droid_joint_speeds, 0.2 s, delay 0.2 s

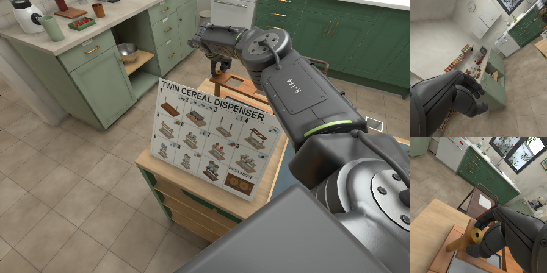R joints 92 31 -121 35 78 -69 88, 671 -461 183, 0 0 -100, 25 -97 0, 40, tips 13 13 104, 20 66 106, 6 66 106, -9 34 55, -18 33 50. L joints 115 73 -93 96 102 -52 -9, 572 330 455, 36 -11 -93, -79 50 -36, 16, tips 13 -25 105, 20 -53 105, 5 -54 106, -8 -34 55, -18 -33 50. Torso joints 853. Base. Head -33 52. Camera 118 -40 636, 52 -33 -79, -54 -84 0

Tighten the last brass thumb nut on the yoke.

[0.04, 0.04, 0.00, 0.11, -0.06, 0.02, -0.07, 0.50, 0.000, 0.000, 0.000, 0.000, 0.000, 0.000, 0.000, 0.000, 0.000, 0.000, 0.000, 0.000, 0.000, 0.000, 0.000, 0.00, 0.00, 0.00, 0.00, 0.00, 0.00, 0.00, 0.79, 0.000, 0.000, 0.000, 0.000, 0.000, 0.000, 0.000, 0.000, 0.000, 0.000, 0.000, 0.000, 0.000, 0.000, 0.000, 0.000, 0.000, 0.000, 0.00, 0.00, 0.00]
